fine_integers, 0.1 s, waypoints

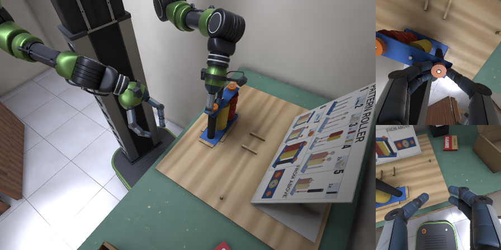R 357 -101 170, 71 0 -70, 0 -100 0, 38, tips 0 -28 146, 12 27 147, -12 27 146. L 426 87 184, -1 1 -100, 48 -88 -1, 26, tips 0 24 144, 12 -20 145, -12 -19 146. Base. Camera 737 -282 687, -48 40 -78, 67 74 -4
35671,-10119,16997,28972,6,12092,3783,0,-2772,14573,1152,2739,14658,-1151,2704,14649,42589,8701,18435,-30378,-7686,170,2594,0,2358,14367,1151,-1954,14532,-1152,-1937,14620,0,0,0

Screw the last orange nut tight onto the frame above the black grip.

35741,-10091,16972,28972,4,12096,3837,0,-2765,14577,1151,2727,14651,-1151,2793,14666,42724,8849,18435,-27542,-15078,20,2664,0,2758,14567,1151,-1754,14632,-1151,-1737,14620,-16,-66,1
